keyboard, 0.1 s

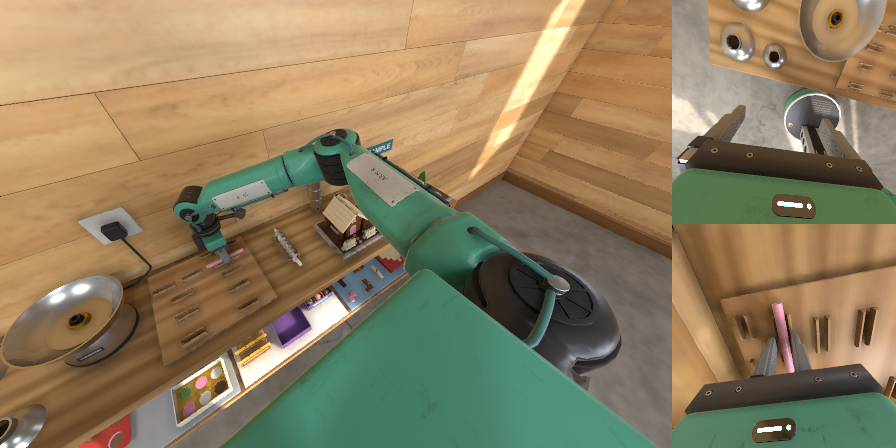R -344 567 417, 0 100 0, 60 0 -80, 22. L -538 282 -10, 0 100 0, 78 0 63, 110. Base. Camera 596, 0 71 70, 100 0 0

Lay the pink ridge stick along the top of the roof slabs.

R> x13
